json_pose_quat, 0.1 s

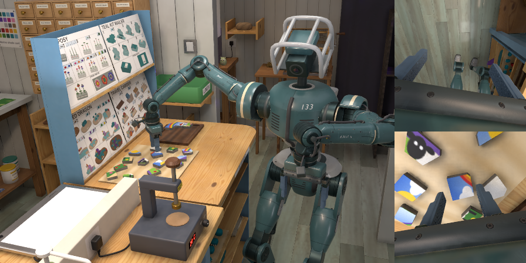R 233 -640 58, 0 0 -100, -51 -86 0, 54. L 537 215 211, 0 0 -100, 0 -100 0, 110. Base. Camera 1554 583 886, -74 -54 -39, -57 82 -5
{"right": {"position": [0.233, -0.640, 0.058], "rotation": [0.002, -0.964, 0.264, 0.000], "gripper": 0.054}, "left": {"position": [0.537, 0.215, 0.211], "rotation": [0.000, 1.000, 0.001, 0.000], "gripper": 0.110}, "base": [0.000, 0.000, 0.000]}

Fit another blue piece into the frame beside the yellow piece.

{"right": {"position": [0.232, -0.640, 0.056], "rotation": [0.000, -0.964, 0.264, 0.000]}}
